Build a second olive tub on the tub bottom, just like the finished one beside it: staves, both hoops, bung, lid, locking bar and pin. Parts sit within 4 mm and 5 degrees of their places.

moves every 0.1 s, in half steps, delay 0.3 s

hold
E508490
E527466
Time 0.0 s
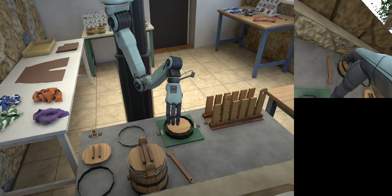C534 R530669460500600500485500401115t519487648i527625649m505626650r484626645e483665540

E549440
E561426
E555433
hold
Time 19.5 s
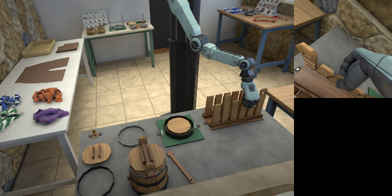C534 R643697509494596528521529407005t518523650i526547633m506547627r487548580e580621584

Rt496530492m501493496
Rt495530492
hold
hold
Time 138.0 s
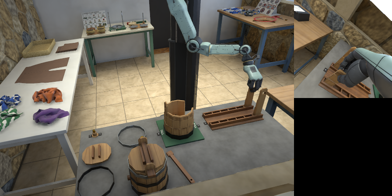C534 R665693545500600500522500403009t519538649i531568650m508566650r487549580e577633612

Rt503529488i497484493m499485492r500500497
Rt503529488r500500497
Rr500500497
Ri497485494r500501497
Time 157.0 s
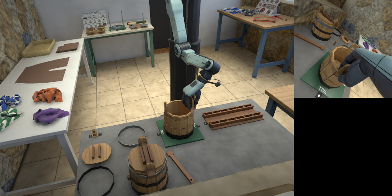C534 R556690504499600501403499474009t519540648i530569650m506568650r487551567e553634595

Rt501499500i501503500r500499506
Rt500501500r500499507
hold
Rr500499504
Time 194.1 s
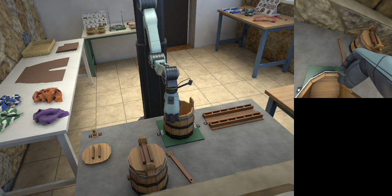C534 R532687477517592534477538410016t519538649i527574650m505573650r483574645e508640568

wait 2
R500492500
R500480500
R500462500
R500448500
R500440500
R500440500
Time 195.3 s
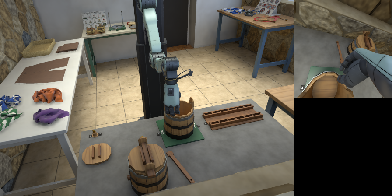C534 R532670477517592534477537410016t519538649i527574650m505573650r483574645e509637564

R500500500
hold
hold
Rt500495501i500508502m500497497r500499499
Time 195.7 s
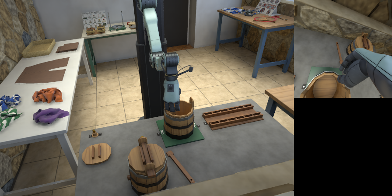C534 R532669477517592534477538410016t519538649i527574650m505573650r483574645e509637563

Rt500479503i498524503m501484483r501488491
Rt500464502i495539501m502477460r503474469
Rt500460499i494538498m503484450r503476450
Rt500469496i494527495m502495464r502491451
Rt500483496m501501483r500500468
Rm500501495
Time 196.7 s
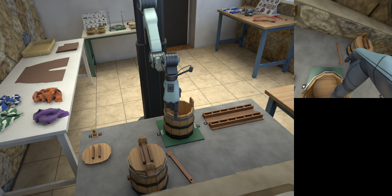C534 R532669477517592534477538410082t519488647i519625648m508552591r486549580e509637563

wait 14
R487506496496506499500t500506501i500499500
R473516490489514497500t500510501i500495501
R452530482480524494500t500512501i500493501
R435544476475534494500t500511500i500493500
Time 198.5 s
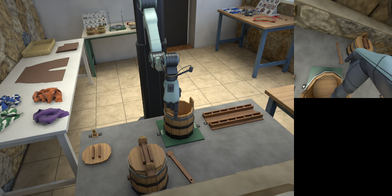C534 R531669476518593533476537410080t519489648i519624649m508552590r487549580e509637564

R424556473470540492500t500510500i500494499
R421566473466544491500t500511500
R421572479466544491500t500511500i500495499
R424576485466542491500t500511500i500493500
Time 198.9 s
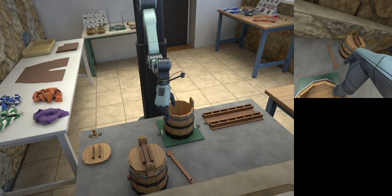C534 R516680469529595506452520415057t519505648i519610651m508552590r487549580e503645573

R425580489465542490500t500511500i500490500
R425584492463542488500t500510500i500489500
R424584493465540487500t500509500i500489500
R427582496468536487500t500508500i500490500
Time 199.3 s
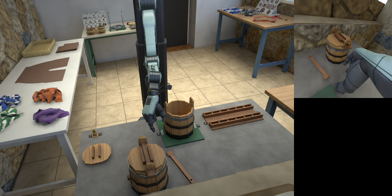C534 R501695465534591477431507428041t519517649i520603650m508552590r487549580e498652588

R434574498472532488500t500508500i500490500
R441566499476530490500t500507500i500489500
R455550499480524491500t500502500i500494500
R470534501486516494500t500502500i500494500
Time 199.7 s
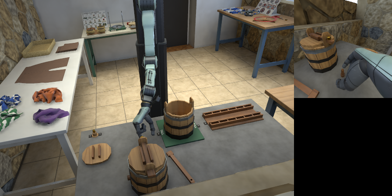C534 R485712462532579448414501449024t519528649i520589650m508552589r487549580e495655595

R484518501493510498500t501503499i501494499r500500499
R492508500497506500500t500499500i500498500r500499500
Rt500501500i500498500
R499502501t500509498i501490498m500500498r500500498
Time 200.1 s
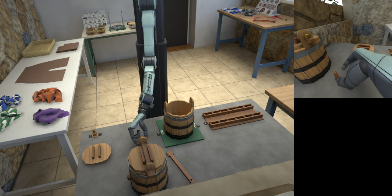C534 R477720461528571435408500460014t520533648i520579650m508552589r487549579e494655594

Rt500501500i500499500m500501500r500501500
Ri500503500m500500501
Ri499506501r500500501
hold
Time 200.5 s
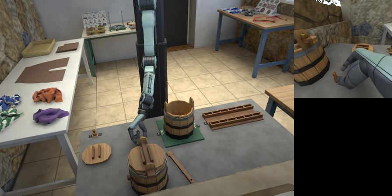C534 R477720461528571435408500461007t520537647i521574649m508552588r487549578e494654594

hold
R501504496
R504510490
R509518483
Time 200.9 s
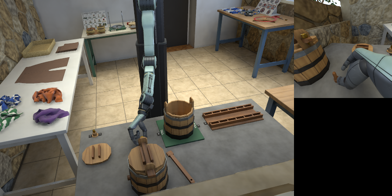C534 R477720461528571435408500461014t519533648i520580650m508552590r487549580e494654594

R512524478
R512526475
R510526476
R507520482
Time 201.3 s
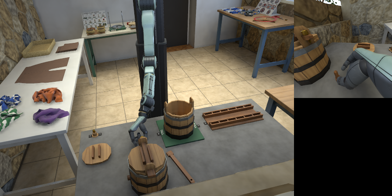C534 R479724458528571435408500461014t519533648i520580650m508552590r487549579e494652588

R506512489
hold
hold
R500500500
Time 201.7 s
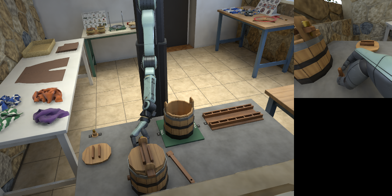C534 R481729453528571435408500461014t519533648i520580650m508552590r487549579e495648580

hold
Rt500501500i500498500
Rt500505500i500495500
hold
Ri501495500
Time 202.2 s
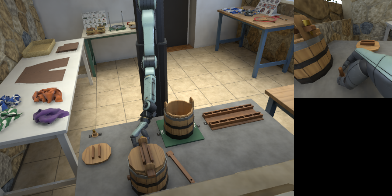C534 R481729454528571435408500461014t519533648i520580650m508552590r487549579e495648580

Rt500503500i501495500
Rt500503500i501495500
Rt500503500i500495500
Rt500501500i500497500
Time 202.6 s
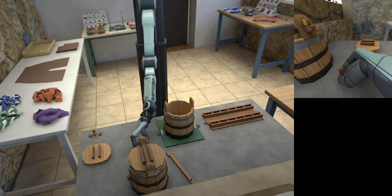C534 R481729454528571435408500461006t519538648i521574650m508552590r487549579e495648580

Rt500503499i500496498m500500499
Rt501509498i502491497m500500496r500500497
Rt501513496i502488496r500500496
Ri502489496m500500496
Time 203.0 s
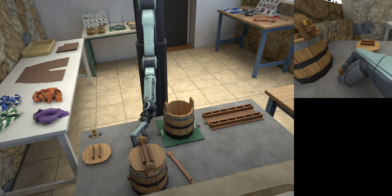C534 R481729453528571435408500461003t519539649i521570651m508552590r487549579e495648580

Rt501513496i502488496m500500496r500500497
Rt501512497m500500496r500500497
Rm500500496r500500497
Rm500500496r500501497
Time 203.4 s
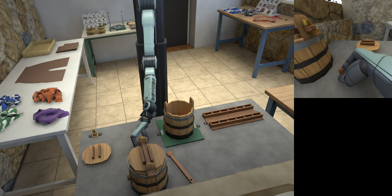C534 R481729454528571435408500461001t519541648i522569650m508552585r487549576e495648580

Rm500500496r500501497
R500496500
R500488500m500501497r500501497
R500474500
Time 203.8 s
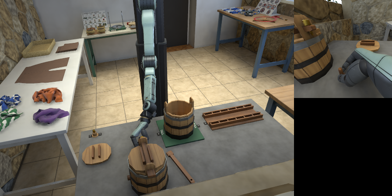C534 R481729454528571435408500461001t519541648i522569650m508553580r487549572e495648580

R499460501500500503500
R496452510501496507500t502512496m500501499r500501499
R491454520505490514500
R485462531512484524500
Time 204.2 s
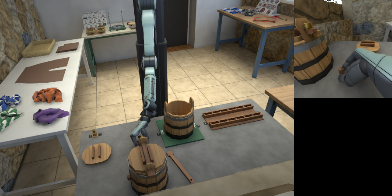C534 R481725454527571435408500461001t519541648i522569650m508553576r487550568e495650584

R482472542516480534500
R481482552519476540500
R481490555522474543500
R484496555522474543500
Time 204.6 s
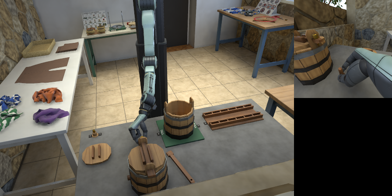C534 R478715459522579443413490453002t520541648i522569650m508554576r487551568e495654594

R485498554522474543500
R486498555523474544500
R489500555523474544500
R492502552522474543500
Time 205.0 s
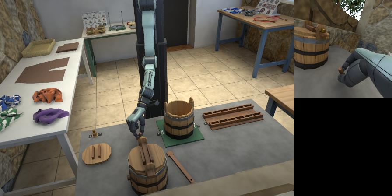C534 R473714474500592462433472431002t520541648i522569650m508554576r487551568e495657604

R492502552522474543500
R494504551523474541500
R496504548523472541500
R498506547523472541500
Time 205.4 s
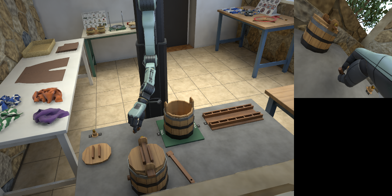C534 R470714485478594474456467416002t520541648i522569650m508554576r487551568e496659614

R498510547523474541500
R498512544523474541500
R498516541523472541500
R499526537522472540500
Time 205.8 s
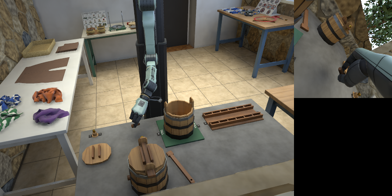C534 R468715498449585484489475404002t520541648i522569650m508554576r487551568e496660623

R500538531519474537500
R498546524517480529500
R498550516511488520500
R500548508505492511500
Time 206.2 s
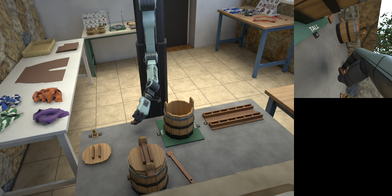C534 R466719506430570484513490401002t520541648i522569650m508554576r487551568e496660629

R500540503
R500528500
R500516500
R501508501
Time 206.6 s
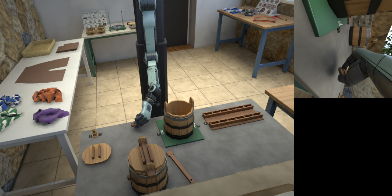C534 R466729509423561482523500403002t520541648i522569650m508554576r487551568e496660628

hold
hold
hold
Rt501506498i500494498
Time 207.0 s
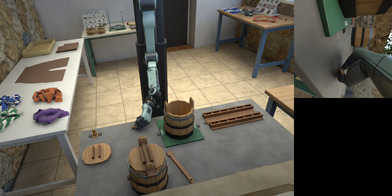C534 R466732509423561482522500403002t520541648i522569650m508554576r487551568e496660627

Rt500501500i500499500
Rt500499500i500501500
hold
Rt500499500i500501500
Ri500501500
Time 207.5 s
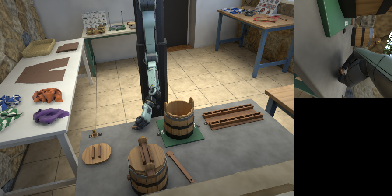C534 R466732509423562482522500403004t519540648i522570650m508554576r487551568e496660627

Rt500495500i499505500m500500501r500500501
Rt500492500i498509500m500501504r500498505
Rt500492500i498510500m500498508r500499506
Rm500498509r500499506
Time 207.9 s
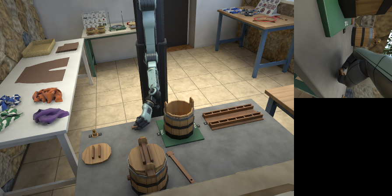C534 R466732509423562482522500403007t519538648i522573650m508554576r487551568e496660627

Rr500499506
Rr500499505
Rm499500503r500499504
hold
